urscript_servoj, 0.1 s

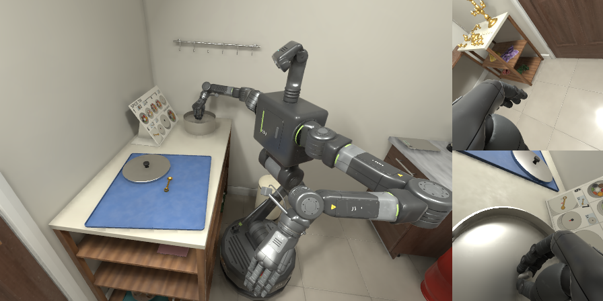R joints 120 117 -111 67 113 -81 -80, 174 -695 86, 0 0 -100, 87 49 0, 6, tips 15 37 124, 24 57 125, 6 59 125, -10 43 56, -22 42 51. L joints 82 97 -81 124 62 -65 53, 377 452 168, 0 0 -100, -94 -34 0, 96, tips 15 12 123, 21 -106 124, 4 -106 125, -13 -107 122, -28 -104 102. Torso joints 329. Base. Camera 620 681 747, -37 -75 -55, -91 41 5
servoj([2.0929, 2.0470, -1.9429, 1.1743, 1.9660, -1.4219, -1.3886]) # right
rq_move(238) # right
set_thumb([0.015, 0.037, 0.124]) # right
set_index([0.024, 0.057, 0.125]) # right
set_middle([0.006, 0.059, 0.125]) # right
set_ring([-0.010, 0.043, 0.056]) # right
set_little([-0.022, 0.042, 0.051]) # right
servoj([1.4234, 1.6905, -1.4083, 2.1591, 1.0850, -1.1330, 0.9324]) # left
rq_move(0) # left
set_thumb([0.015, 0.012, 0.123]) # left
set_index([0.021, -0.106, 0.124]) # left
set_middle([0.004, -0.106, 0.125]) # left
set_ring([-0.013, -0.107, 0.122]) # left
set_little([-0.028, -0.104, 0.102]) # left
set_torso([0.329])
set_base([0.000, 0.000, 0.0000])

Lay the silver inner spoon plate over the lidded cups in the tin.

servoj([2.0938, 2.0476, -1.9468, 1.1726, 1.9657, -1.4200, -1.3909]) # right
rq_move(188) # right
set_thumb([0.015, 0.026, 0.124]) # right
set_index([0.024, 0.068, 0.125]) # right
set_middle([0.006, 0.068, 0.125]) # right
set_ring([-0.010, 0.042, 0.060]) # right
set_little([-0.022, 0.041, 0.054]) # right
servoj([1.4237, 1.6903, -1.4078, 2.1595, 1.0850, -1.1339, 0.9327]) # left
set_base([0.000, 0.000, -0.0001])
